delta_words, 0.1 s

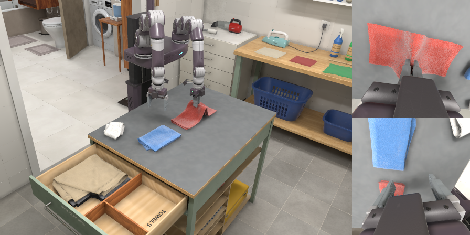R -71 918 1603, 0 100 0, -94 0 34, 92. L 170 981 1759, 0 100 -1, -62 0 -78, 10. Base. Camera 1911, 2 52 85, 100 -4 0

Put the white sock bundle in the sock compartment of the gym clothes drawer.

R right 0 L right 1 up 42 away 1 tipaway 0 close 4 B500500500
